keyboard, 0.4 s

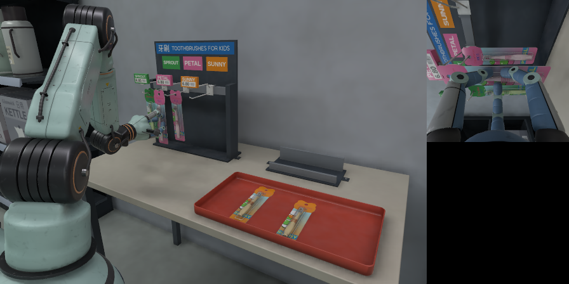R -214 306 1093, 53 0 85, -42 87 27, 21, tips 0 -18 145, 14 6 145, -20 11 147. Base. Camera 493, -1 34 94, 100 3 0

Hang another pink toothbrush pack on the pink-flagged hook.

> d18 f4 w12 q1 x15
